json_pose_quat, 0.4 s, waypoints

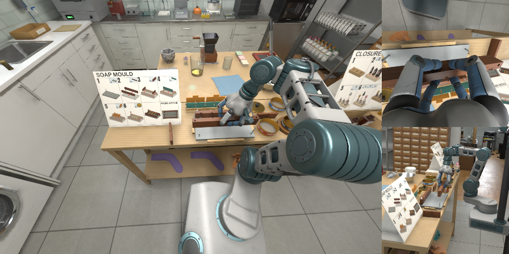R 414 69 149, 3 24 -97, 55 80 22, 30, tips 0 -24 156, 24 0 157, 0 25 157, -25 0 156. Base. Camera 13 174 605, 59 9 -80, 15 -99 0
{"arm": {"position": [0.414, 0.069, 0.149], "rotation": [0.019, -0.290, -0.949, -0.123], "gripper": 0.030, "thumb": [0.000, -0.024, 0.156], "index": [0.024, 0.000, 0.157], "middle": [0.000, 0.025, 0.157], "ring": [-0.025, 0.000, 0.156]}, "base": [0.000, 0.000, 0.000]}

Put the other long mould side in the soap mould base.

{"arm": {"position": [0.418, 0.042, 0.127], "rotation": [0.031, -0.290, -0.949, -0.122], "gripper": 0.015, "thumb": [0.000, -0.005, 0.146], "index": [-0.008, 0.000, 0.137], "middle": [0.000, -0.006, 0.138], "ring": [0.006, 0.000, 0.138]}}
